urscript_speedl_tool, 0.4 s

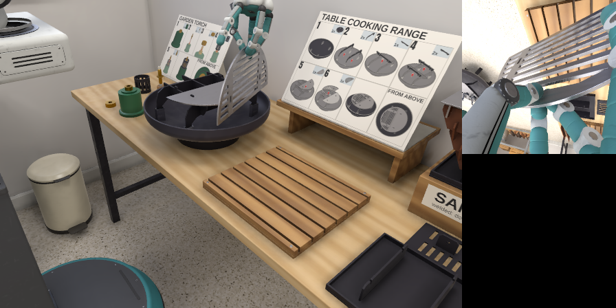R 42 241 889, -13 90 -41, 90 -7 -44, 1, tips 0 -6 145, 89 -29 145, 6 7 147, -5 7 147, -89 -29 145. Base. Camera 568, 1 53 85, 100 -1 0

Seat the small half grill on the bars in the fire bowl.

speedl(in_tool([0.015, -0.026, -0.008, -0.17, 0.03, -0.39]), a=5)
rq_move(227)
set_thumb([0.003, 0.001, 0.000])
set_index([0.000, 0.000, 0.000])
set_middle([-0.003, 0.000, 0.000])
set_ring([0.000, 0.000, 0.000])
set_little([0.000, 0.000, 0.000])
set_base([0.000, 0.000, 0.000])
